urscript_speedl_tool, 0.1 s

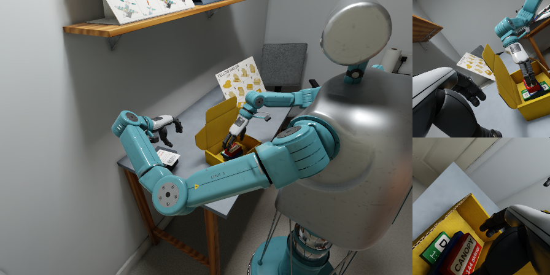R 100 640 807, -12 98 13, -73 0 -68, 88, tips 15 -5 124, 21 98 125, 4 98 125. L -148 498 683, 28 93 23, -44 34 -83, 54, tips 15 -12 125, 21 -81 125, 4 -80 125. Base. Camera 734, -3 60 80, 100 5 0

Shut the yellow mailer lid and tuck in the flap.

speedl(in_tool([-0.018, -0.160, -0.108, -0.18, 0.56, 0.40]), a=5) # right
rq_move(60) # right
set_thumb([0.000, 0.050, 0.000]) # right
set_index([0.000, -0.060, 0.000]) # right
set_middle([0.000, -0.060, 0.000]) # right
speedl(in_tool([0.017, -0.088, 0.072, 0.74, 0.31, 0.67]), a=5) # left
rq_move(129) # left
set_thumb([0.000, 0.000, 0.000]) # left
set_index([0.000, 0.000, 0.000]) # left
set_middle([0.000, 0.000, 0.000]) # left
set_base([0.000, 0.000, 0.00])
